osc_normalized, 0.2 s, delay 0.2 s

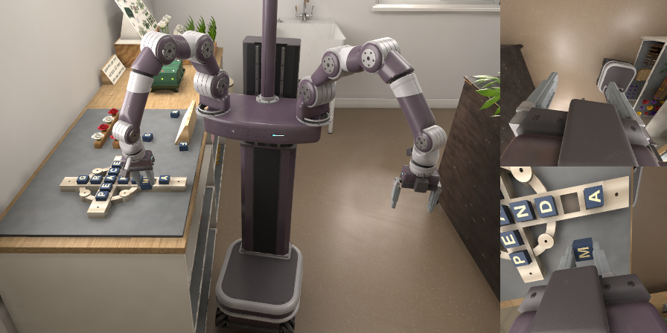R 357 -356 109, -23 4 -97, -18 98 9, 35. L 396 503 161, 0 0 -100, 0 -100 0, 94. Base. Camera 1438 204 932, -82 -15 -55, -18 98 0

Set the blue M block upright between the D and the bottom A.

[-0.011, -0.003, 0.003, 0.001, -0.004, 0.000, 0.47, -0.011, -0.003, 0.006, 0.000, 0.000, 0.000, -1.00, -0.253, -0.046, -0.001]
